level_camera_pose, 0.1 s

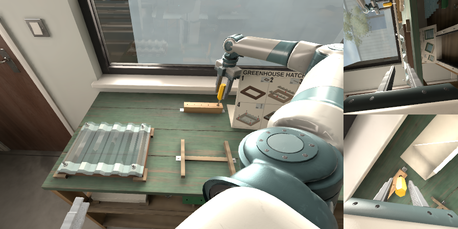R 266 515 692, 0 100 -1, 46 -1 -89, 55. L -296 576 170, 4 -1 100, 0 100 1, 40. Base. Head -45 44. Camera 644, 0 70 72, 100 0 0
R566629423500600499546499411055 L426644293504499600500600501040 B500500500 E500500

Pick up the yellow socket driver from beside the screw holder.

R566634423500600500546500411055 L426644292
